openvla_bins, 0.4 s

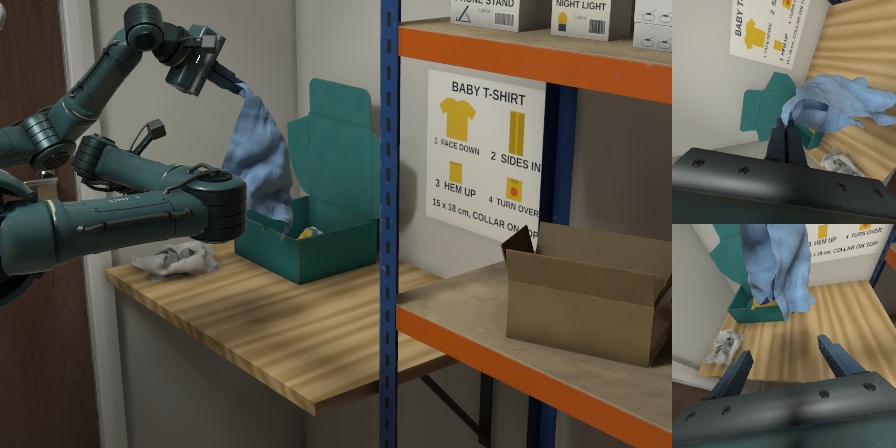R -256 -41 1722, 55 29 79, 77 20 -61, 90. L -176 -243 1778, 65 37 66, -42 90 -8, 2. Base. Camera 754, -1 -95 -31

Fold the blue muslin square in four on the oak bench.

135 113 120 141 132 115 210 128 128 128 128 128 128 5 128 128 128
